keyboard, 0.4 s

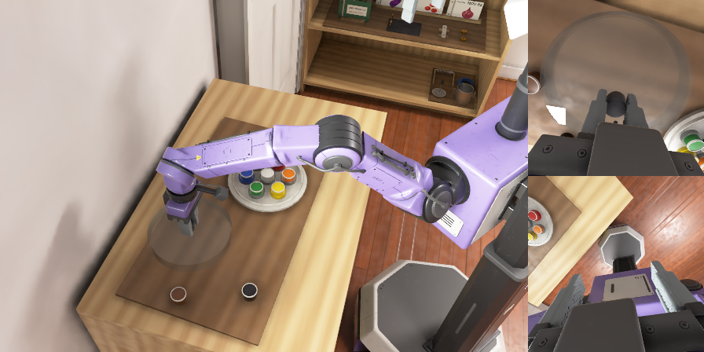R 378 646 1095, 0 100 0, 80 0 60, 94. L -177 1004 724, 0 100 0, 29 0 96, 27. Base. Camera 1096, 0 75 66, 100 0 0

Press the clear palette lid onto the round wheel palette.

L> d60 r6 w67 x8
